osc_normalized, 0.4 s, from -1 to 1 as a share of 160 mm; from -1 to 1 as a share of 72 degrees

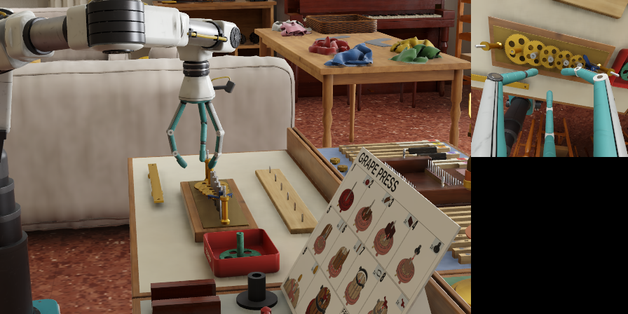R 483 -243 132, 0 -1 -100, -43 -90 1, 58, tips 0 -35 199, 31 18 199, -31 18 199. Camera 84 -1965 616, 26 93 -26, 96 -28 -2

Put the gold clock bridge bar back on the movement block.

[-0.120, 0.563, -0.053, 0.002, 0.002, -0.067, 0.34, 0.000, 0.000, 0.000, 0.000, 0.000, 0.000, 0.000, 0.000, 0.000]
